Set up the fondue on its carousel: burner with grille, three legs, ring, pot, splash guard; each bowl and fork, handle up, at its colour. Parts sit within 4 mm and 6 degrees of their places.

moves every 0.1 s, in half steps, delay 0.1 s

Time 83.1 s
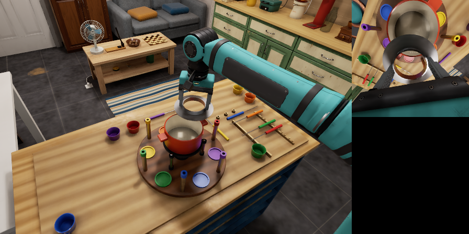C543 R518626392500600501402500519084

R455514416
R474534452
R492534483
hold
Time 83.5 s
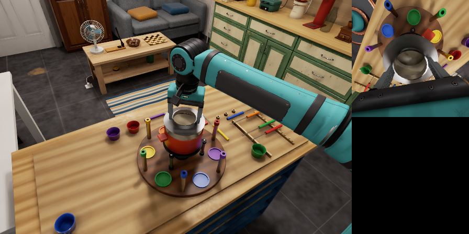C543 R511631381500600500402500519084

R501502498
hold
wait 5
R504498501
R506498502
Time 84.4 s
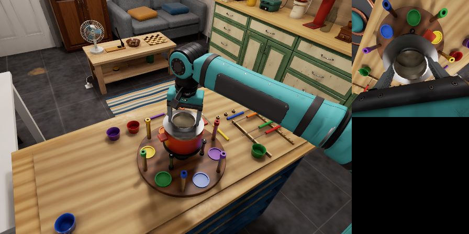C543 R511632381500600500402500519084

hold
hold
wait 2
R501500498
R502504497
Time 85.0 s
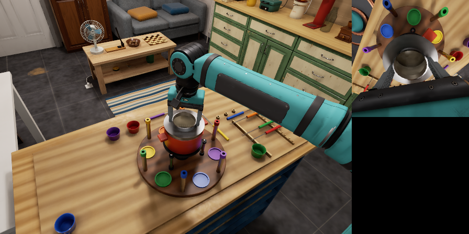C543 R512632381500600500402500519084

R502508497
R501510498
R503510499
R503510499
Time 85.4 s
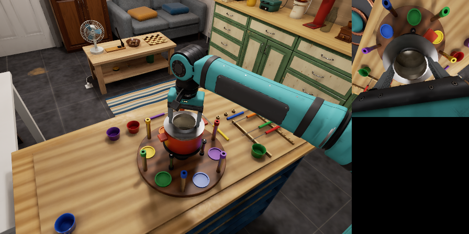C543 R512634381500600500402500519084

R503508499
hold
hold
hold
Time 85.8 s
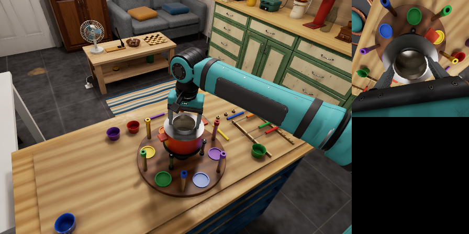C543 R512635381500600500402500519084

R501498498500500500517
hold
hold
R503498499
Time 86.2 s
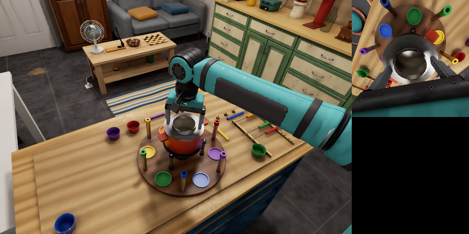C543 R512635381500600500402500519101

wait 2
R503474499
R508454503
R530450527
R556468553500500500496
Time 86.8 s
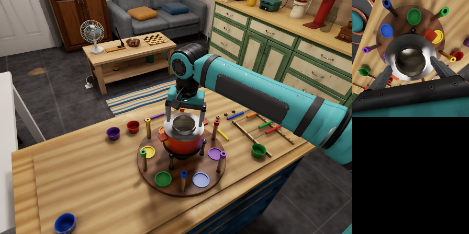C543 R513630382500600500402500519101

R577498579
R590520589500500500495
R594532594
R595536596
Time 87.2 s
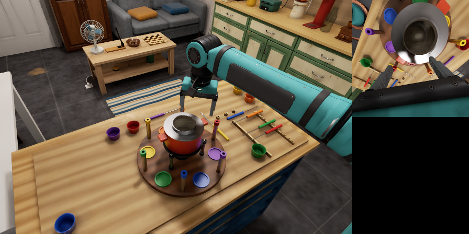C543 R527632397500600499402500519095

R595536596
R595538596503500499495
R595538596
R596538594
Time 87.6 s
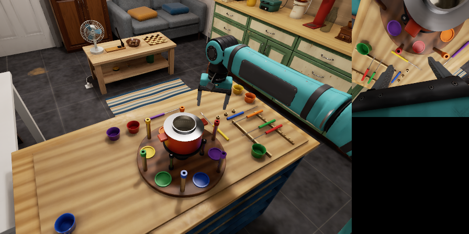C543 R544638413499600500402500519090

R595538596
R594538594501500498496
R594538594
R594538594
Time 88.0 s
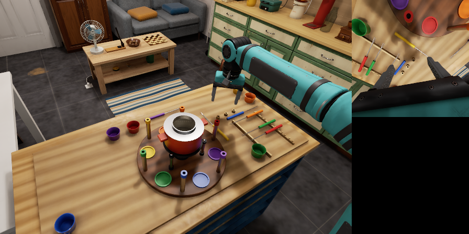C543 R561645430500600500402500519086

R595536596
R594538594500500500495
R594538594
R594538594
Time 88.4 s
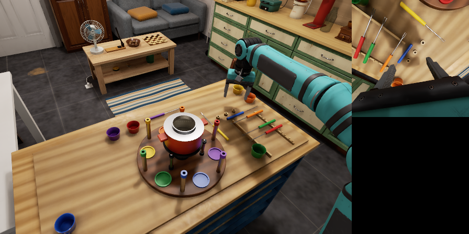C543 R577652447499600499402499519081

R594536594
R592536593503500499496
R592536593
R588534588
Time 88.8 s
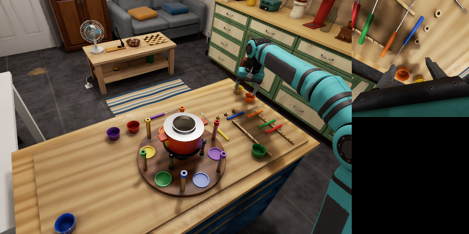C543 R594659464499600500402499519077

R575528575501500498500
R557522556
R532512531
hold
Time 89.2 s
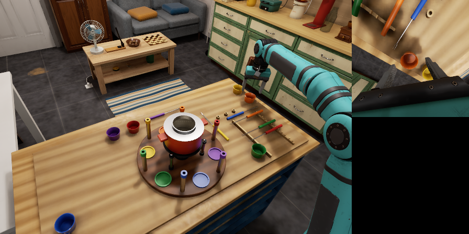C543 R606664475499600500402499519077

hold
hold
hold
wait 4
R498496496
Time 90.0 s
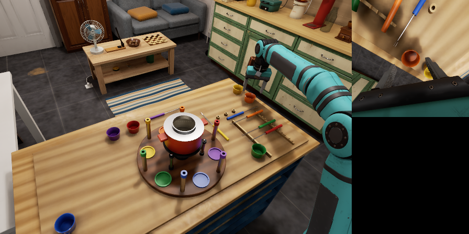C543 R606664475500600500402500519077

R496496495
hold
hold
hold
R501514498
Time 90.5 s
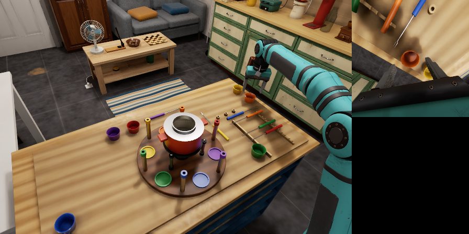C543 R605664475500600500402500519077

R501532498
R501548498
R501550498
R499540497
